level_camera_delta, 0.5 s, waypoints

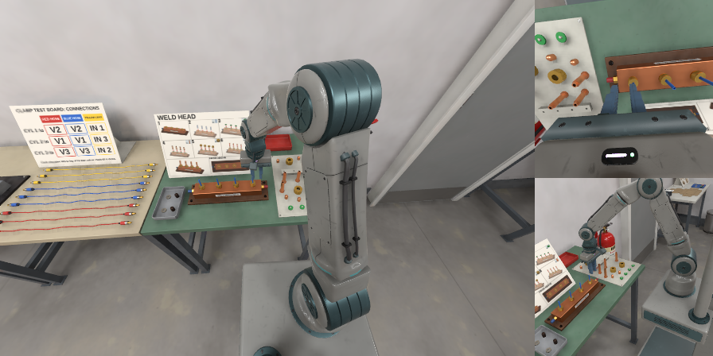R -43 555 485, 0 100 0, -100 0 -7, 20. Base. Head -2 50. Camera 678, 0 76 65, 100 0 0

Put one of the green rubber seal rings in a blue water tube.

R630568423500500500514 E501500
